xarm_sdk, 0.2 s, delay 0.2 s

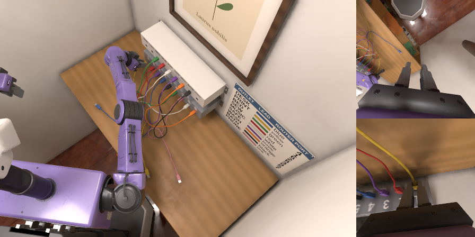R 740 -143 122, 46 -43 -78, 69 73 0, 14. L 352 202 423, 17 0 -98, 0 100 0, 27. Base. Camera -23 -410 1220, 40 4 -91, 12 -99 1
right.set_servo_cartesian([740.1, -142.9, 122.1, 179.9, 38.7, 136.5])
right.set_gripper_position(125)
left.set_servo_cartesian([351.9, 202.2, 422.7, -179.9, 10.0, -179.9])
left.set_gripper_position(245)
base.move(0.0, 0.0, 0.0)

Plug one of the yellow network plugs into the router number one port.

right.set_servo_cartesian([750.4, -153.4, 121.9, 179.6, 39.7, 136.4])
right.set_gripper_position(0)
left.set_servo_cartesian([355.1, 200.1, 422.1, -180.0, 9.8, -180.0])
base.move(-0.1, 0.0, 0.0)
